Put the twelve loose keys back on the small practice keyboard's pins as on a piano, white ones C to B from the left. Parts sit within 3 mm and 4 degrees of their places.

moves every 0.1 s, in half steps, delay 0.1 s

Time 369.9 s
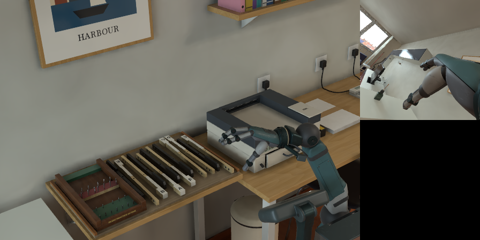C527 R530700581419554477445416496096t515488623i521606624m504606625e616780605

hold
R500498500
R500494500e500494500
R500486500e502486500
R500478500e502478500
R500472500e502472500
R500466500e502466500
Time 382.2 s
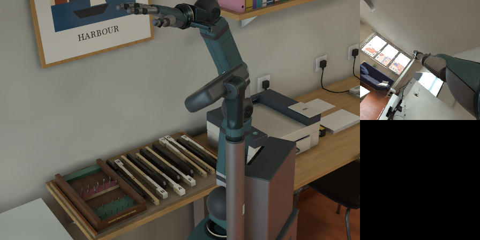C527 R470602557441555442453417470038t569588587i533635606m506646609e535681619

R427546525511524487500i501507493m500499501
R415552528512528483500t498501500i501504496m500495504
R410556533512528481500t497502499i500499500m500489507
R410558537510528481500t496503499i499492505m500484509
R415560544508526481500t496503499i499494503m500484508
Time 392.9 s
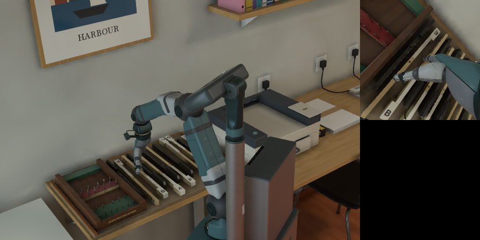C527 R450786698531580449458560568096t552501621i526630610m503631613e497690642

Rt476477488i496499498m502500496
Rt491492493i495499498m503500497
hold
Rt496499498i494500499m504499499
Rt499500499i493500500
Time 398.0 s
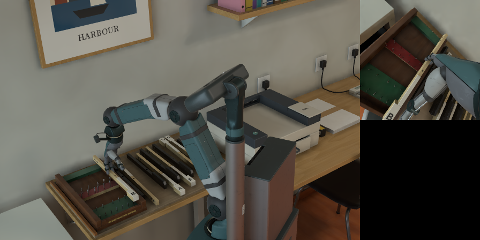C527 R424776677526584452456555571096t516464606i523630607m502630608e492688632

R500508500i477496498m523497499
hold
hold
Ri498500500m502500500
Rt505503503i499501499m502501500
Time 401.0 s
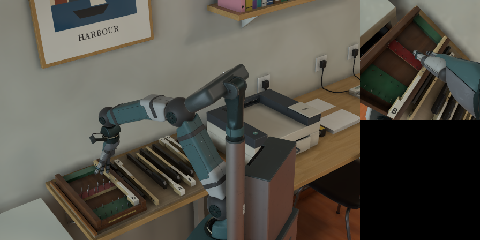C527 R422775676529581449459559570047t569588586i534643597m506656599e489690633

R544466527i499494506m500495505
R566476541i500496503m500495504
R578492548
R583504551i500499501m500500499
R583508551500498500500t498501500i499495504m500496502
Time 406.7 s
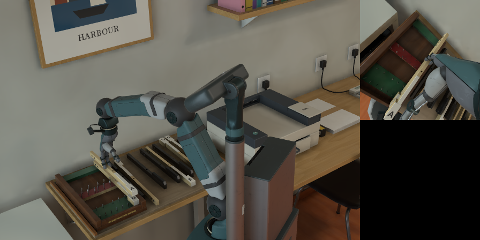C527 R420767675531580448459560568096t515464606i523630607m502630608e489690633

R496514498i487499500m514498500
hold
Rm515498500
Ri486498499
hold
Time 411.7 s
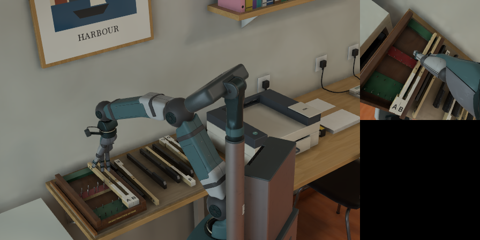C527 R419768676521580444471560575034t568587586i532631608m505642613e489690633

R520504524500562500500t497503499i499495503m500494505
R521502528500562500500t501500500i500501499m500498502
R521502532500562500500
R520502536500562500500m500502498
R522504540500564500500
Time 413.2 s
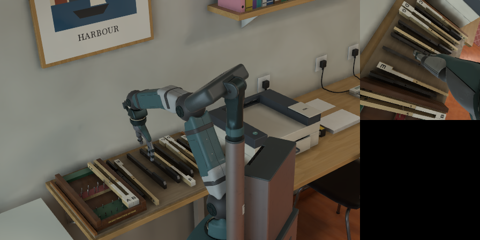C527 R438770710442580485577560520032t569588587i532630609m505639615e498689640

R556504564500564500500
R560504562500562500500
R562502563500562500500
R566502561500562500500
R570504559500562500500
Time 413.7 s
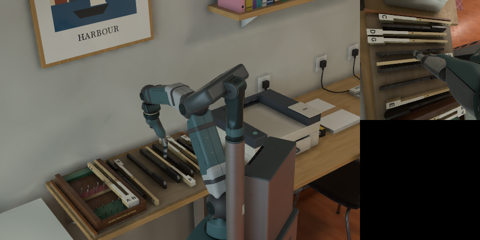C527 R453771727443580518576560476032t569588587i532630609m505639615e501691646

R575504558500564500500
R575502554500562500500
R575504550500560500500
R566510543500552500500
R555518532500542500500
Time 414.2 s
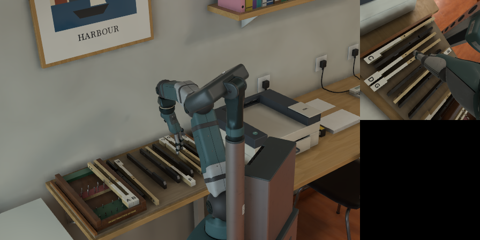C527 R473771742461580545553560440032t569588587i532630609m505639615e505693652

R534524520502526500500
R515524508502512500500
R504516502
hold
hold
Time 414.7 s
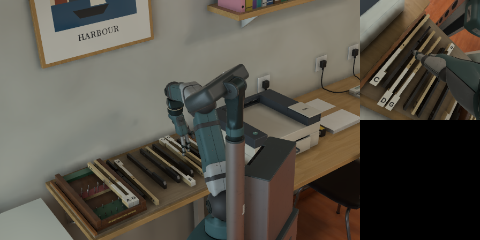C527 R481776747471580553539560430032t569588587i532630609m505639615e507695656

R500500498
hold
hold
R500514498
R502528496
R502538496
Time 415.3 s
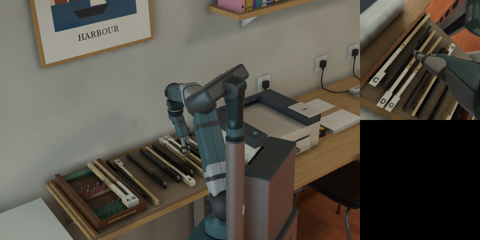C527 R481778747471580553539560430032t569588587i532630609m505639615e507695656

R502536500
R500530500
R500522500
hold
R500504500
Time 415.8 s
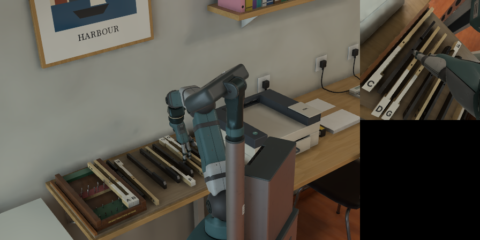C527 R481786747471580553539560430032t569588587i532630609m505639615e507697657

hold
hold
Rt502497502i499500500
Rt510473514i497500499m500499499
Rt501435529i493500499m499496499
Rt471406527i491500498m499495495
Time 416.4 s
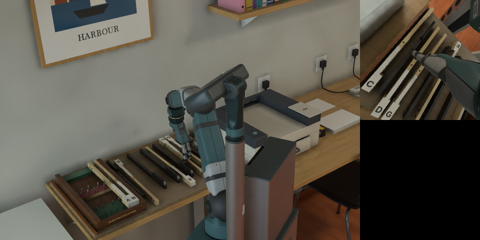C527 R482786747471580552539560430038t573581591i531630609m505639615e507697658

Rt443406508m499492495
Rt449441495i496500499m501496495
Rt470470488i496500499m502498496
Rt487487491i496500499m503499497
Ri495500499
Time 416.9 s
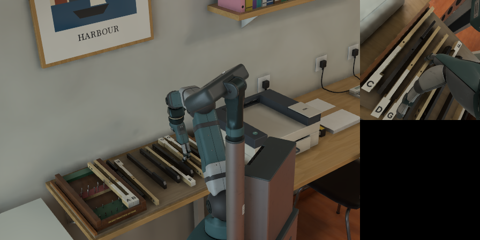C527 R481786747471580553539560430096t521470613i525630607m502631609e507697658

Rt496497496i494500500m504500499
Rt499499498i494500500
Ri493500500m505500500
R500490500m506500501
R500470500i493499501
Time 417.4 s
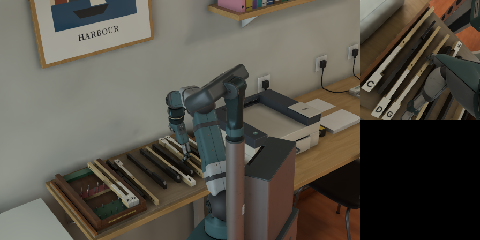C527 R481786747471580553539561430096t515464606i524630606m501630607e507697658

R498442498i492499501m507500501
R496418496500498500500
R483412488500486500500i491498500m508499500
R457426471500468500500
R432450455500454500500m509499500
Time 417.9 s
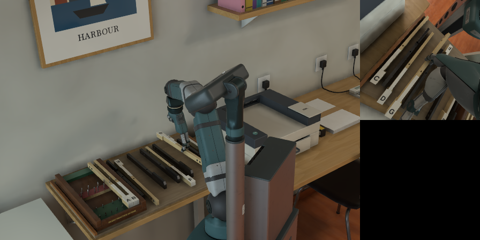C527 R480771746469580552541561432096t516464606i523630607m502631608e508694653

R419472444500444500500
R420488438498440500500i490499499m510499500
R420494434498436500500
R422494432500438500500
R427494430500438500500i489499500m511499501
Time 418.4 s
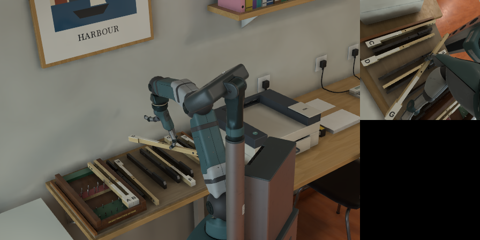C527 R460764731449580531568560458096t516464606i523629607m502630608e504690645

R433494429500438500500
R437494431500438500500i488499500m512499501
R442496434500438500500
R446498438500438500500
R452500439500438500500i487499499m513498500
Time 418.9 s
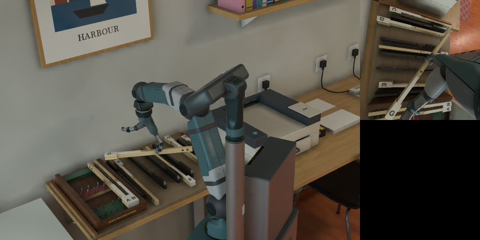C527 R442763713440580500580560501096t516464606i523630607m502631609e501687637

R458500441500438500500
R462498442500438500500
R463498444498438500500i486499498m514498499
R467500444498438498500
R471500447500438500500i485499498
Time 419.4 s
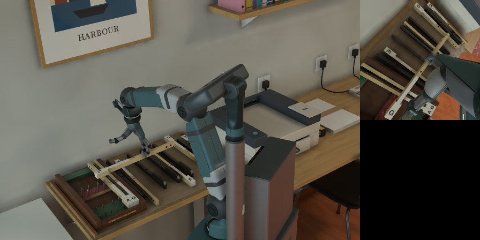C527 R431763697449580468568560542096t516464606i523630607m502631608e499686633

R473500449500438500500m515498500
R475500453500440500500
R474502457500440500500i484498499
R474502459500438500500
R472502459500438500500i483498499m516497500
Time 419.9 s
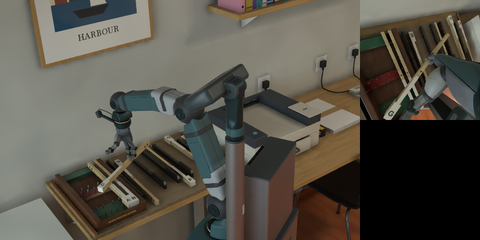C527 R425763683473580446536560571096t516464606i523630607m502631608e497686631

R470506463500438500500
R469506467500438500500
R469506473500438500500i482498499m517497500
R468506477500440500500
R468506479500442500500
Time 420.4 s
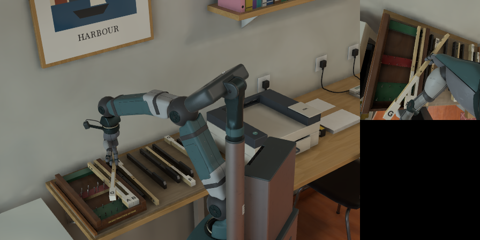C527 R418764674505580440493560580096t516464606i523630607m502630608e491688631

R472508483500448500500m518497500
R477514488500456500500i481497498
R482516494500468500500
R490520497500482500500i480497498m519497500
R496516500
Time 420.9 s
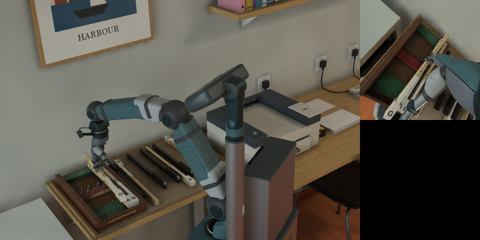C527 R412767670530580447461561569096t516464606i523630607m502630608e485692632

R500510500
Rm520497500
Ri479497498
hold
Ri478497498m521497500
hold
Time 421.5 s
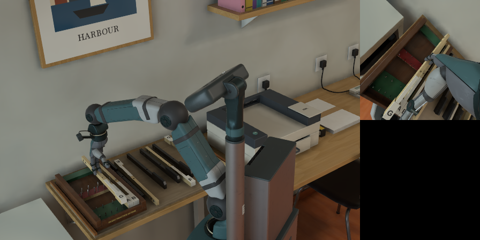C527 R412769670531580448459560568096t516464606i523630607m503630608e484692632

R500500500
R500504502i477496498
R498508504m522496499
R498510504i476496498
R500510502500498500500
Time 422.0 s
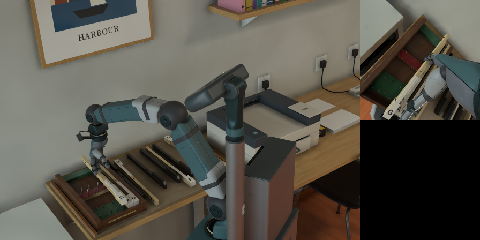C527 R412770671531580448459561568096t516464606i523630607m503630608e483692633

R502510500
R500508500500498502500m523496499
R500508500i475496497
R500506500
R500502500500500500500m524496499
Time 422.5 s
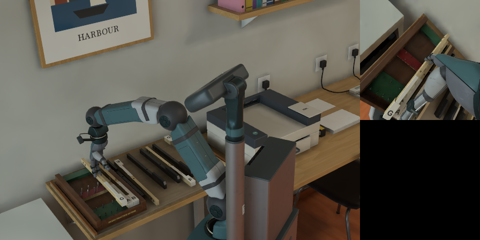C527 R412773671532580449458560568096t516464606i523630607m503630608e483693633

R500500500
hold
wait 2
R500506500500498500500
R500512502
R498516502
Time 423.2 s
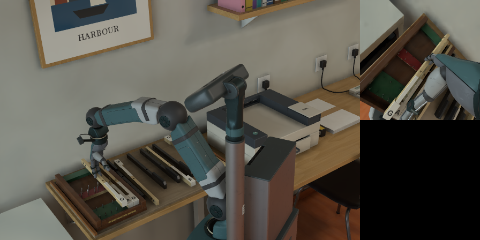C527 R412773671532580449458560568096t516464606i523630607m503630608e483693633

R498514502500500498500
R500512500
R500512500
R500512500500500500500
R500510502498500498500
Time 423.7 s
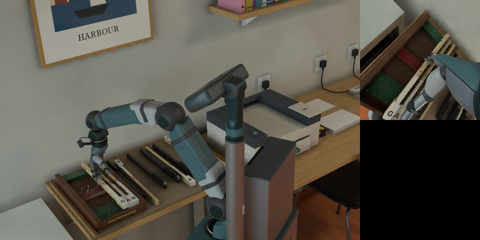C527 R412777671533579449458561567096t516464606i523630607m503630608e481694634

hold
R500500500500500500500m524496498
hold
hold
Rm524496499
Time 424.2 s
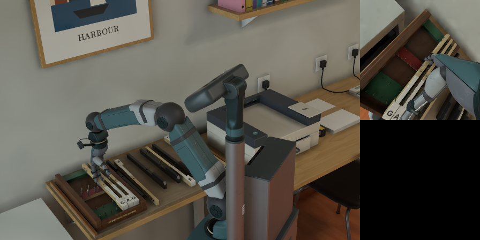C527 R412778671534579448458562567096t516464606i523630607m503630608e481694635

R500500500i498500500m502500500
Rt513510507i500503499m502502501
Rt538534513i504507496m502510500
Rt558570504i507513490m503519496
Rt546598481i505513488m503521492
Rt517590469i507508491m503515490
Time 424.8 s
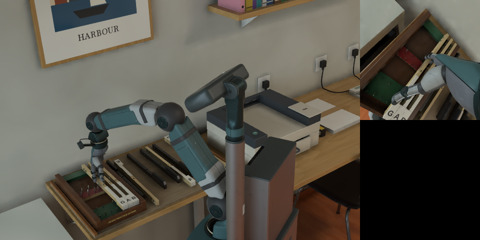C527 R412778671534579448459562567096t555496618i528638602m502642607e481694634

Rt496553477m503507494
Rt490520492m504503496
Rt492510496m505503496
R500498500i499495506m504496505
R500482502i498489512m503488513
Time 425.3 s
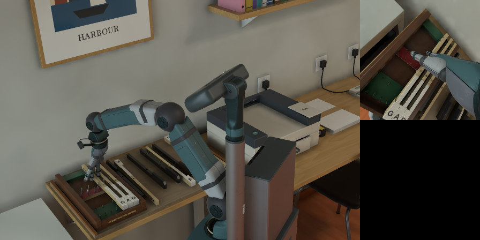C527 R412778671533579448459562567053t572583589i535646593m503657598e481694635

R506462505
R525452515502498502500i498489509m502489510
R545454529502500504500i499495504m501495504
R568470545i500496503m500495504
R581490556t499501500i500496503
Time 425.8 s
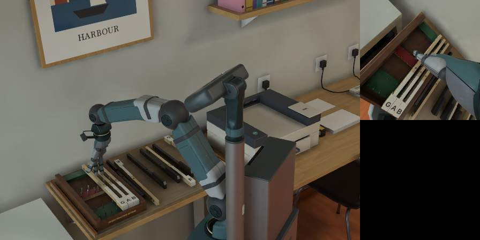C527 R416770674532580449458560568034t569588587i532631608m506643613e486691633

R586502561500500500500t497502499i499494504m500494504
R586504561t500500499i500501500m500499501
R588506561t501499500i500502499
R588506561
R588506561
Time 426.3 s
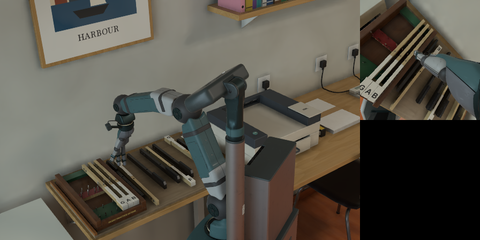C527 R438769689532580449458560568031t568588586i532630610m506639616e496688635

R586504561500500500500
R586506561
R586506561500502500500
R585506559
R579508556
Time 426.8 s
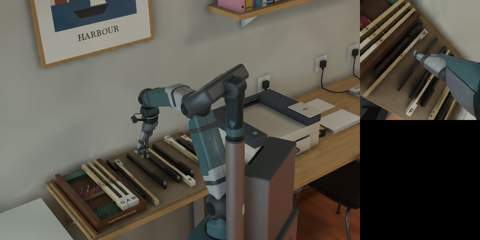C527 R461771704531580449458560568032t569587586i532630610m506639616e503687640

R566514547
R551520535
R530524521
R513524509
hold
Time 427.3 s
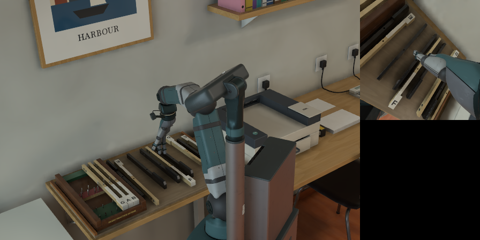C527 R476775715531580449459560569032t569587586i532630610m506639616e507689645

R500506500
hold
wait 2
R498514502
R495528506
R495538506
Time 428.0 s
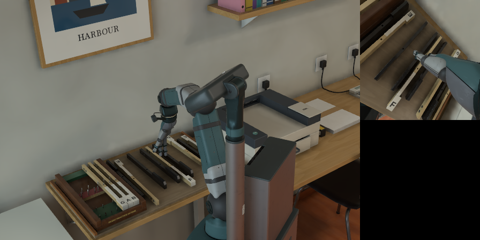C527 R476777715531580449459560569032t569587586i532630610m506639616e507689646

R498536502
R500530498
R500522500
R500512500
hold
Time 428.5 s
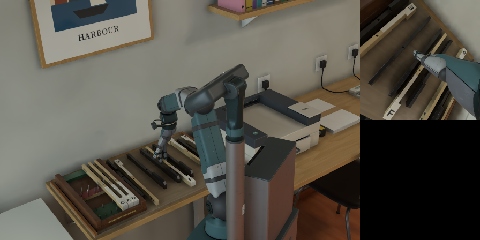C527 R476786715531580449459560568032t569587586i532630610m506639616e505691649

hold
Rm500501499
Rm500501499
Rt507489506i498501499m500500499
Rt509454523i495501499m499502497
Rt488418531i492500498m499495497
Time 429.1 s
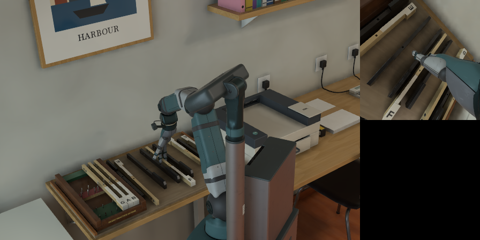C527 R476786716531581449458559569038t573581590i531630609m506639615e505691649

Rt451399518i495500498m499494495
Rt441423501i496499499m500490497
Rt459456489i496500499m501498496
Rt481480489m501500496
Rt493491493i495501499m502500496
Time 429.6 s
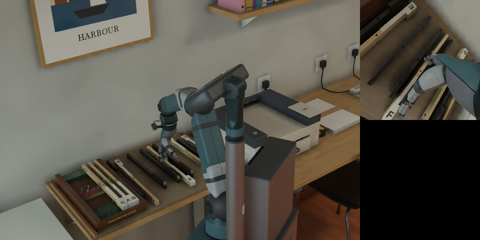C527 R476786715531580449459560568096t520469612i526630607m502630610e505691649

Ri494500500
Rt498499498i494500500m504499498
Rt499500499i493499500
R500498500i493499500m505500500
R500480500i492498500
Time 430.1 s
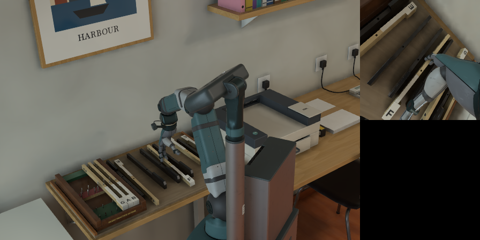C527 R476786715531580449459560568096t515464607i524631606m501630606e505691649

R500458500m506501501
R496430498i492499501
R491412493i492499501m507500501
R468418477m508500501
R442440458i491498500
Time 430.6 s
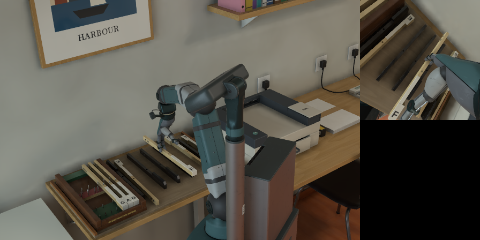C527 R474771715531580449459560569096t515464606i523630607m501631608e507689645

R421468442m509499501
R414488437
R412498435m510499500
R412502437i490499500
R412502435m511499500
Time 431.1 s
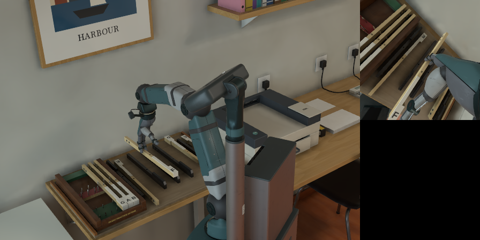C527 R454765700531580449458560568096t515464606i523629607m502631608e502687638

R412500435i490499499m511499500
R412500435i489499499m512499500
R412500437
R412500437m512499500
R412500435i488499499m513498500
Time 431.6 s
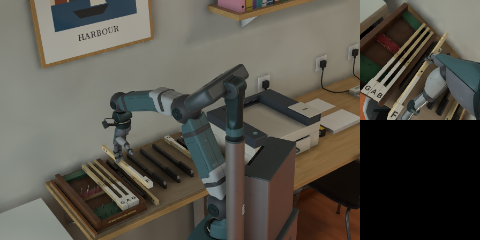C527 R431766684531580449458560568096t515464606i523630607m502631608e495688634

R414500437
R418500439i487499499m514498499
R429504449
R442510458
R463516472i486499499m515498500
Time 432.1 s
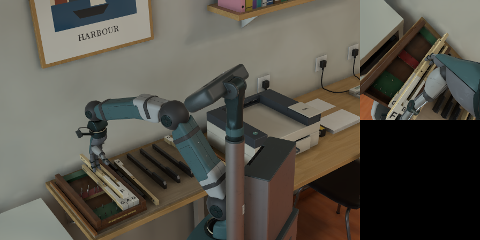C527 R410766669531580449459560568096t515464606i523630607m502630607e484692632

R481520486
R494514495
Ri485498499m516498501
hold
hold
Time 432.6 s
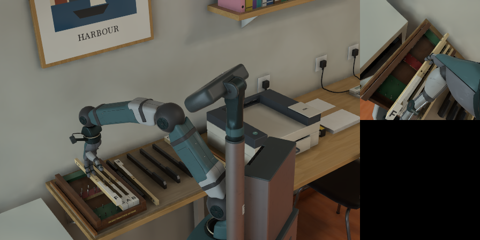C527 R406769666531580449459560568096t515464606i523630607m502631608e481693632

Ri484498499m517498500
hold
R500506502
R500510502500502500500i483498499m518497500
R500512502
R500510500i482498499
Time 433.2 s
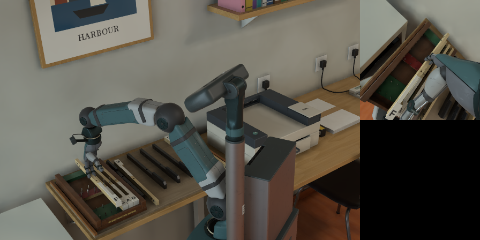C527 R406771667531580448459560569096t515464606i523630607m502631608e481694632

R500510500
R500510500500498500500i482498498m519497499
R500508500
R500506500i481497498
Rm520497500
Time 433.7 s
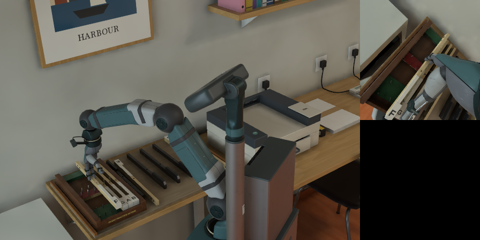C527 R406773667531580448459560568096t515464606i523630607m502630608e480694632

hold
Ri480497498
Rm521497499
R500502500500498500500
R500508500i479497498
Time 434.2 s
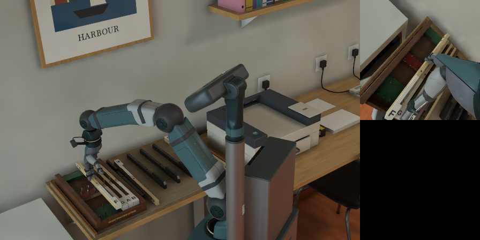C527 R406774667531580448459560568096t515464606i523630607m502630608e480694632

R500512500500498500500
R500514500m522497500
R500514502i478497499
R500512502500500498500m523496500
R500512502i478496498m523496499
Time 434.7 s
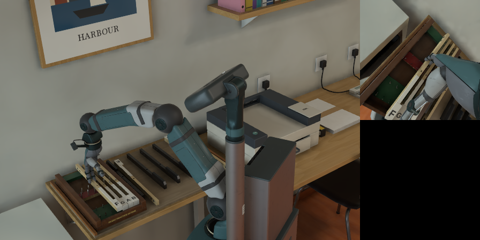C527 R406777667532580449458561568096t515464606i523630607m502631608e479695633

R500510500i477496498
R500508500500500500500i477496497m524496499
hold
hold
Ri476496498
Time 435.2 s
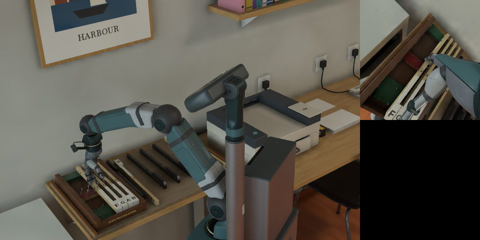C527 R406779667533579448459561567096t515464606i523630607m502630608e478696633

hold
Rt502501501i499501500m502500500
Rt521516510i501504497m502504500
Rt551550511i504508494m502513499
Rt559585495i505513489m503519495
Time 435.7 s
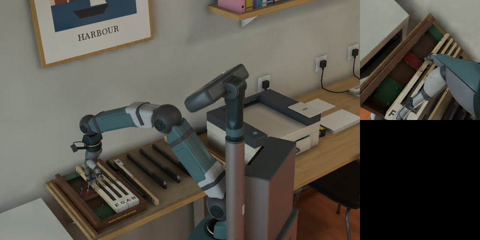C527 R406779667533579448459561567096t528472613i525632606m502633608e478696633

Rt536600473i505513489m503520490
Rt508573472i507508492m503511493
R500500500500498500500t489541483m504505496
Rt490516494m504503497
Rt493508496m505504496
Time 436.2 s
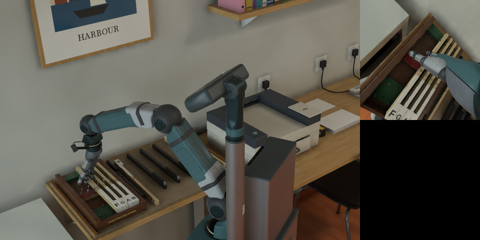C527 R406779667533579448459561567054t574581590i534646593m503655600e478696633

R500492500t496505497i499491510m503487514
R500476502i499489512m502487514
R508460503500494502500i499490510
R521450506502480502500i500499501m502500500
R535454514502462502500t499501500i499496504m502496503
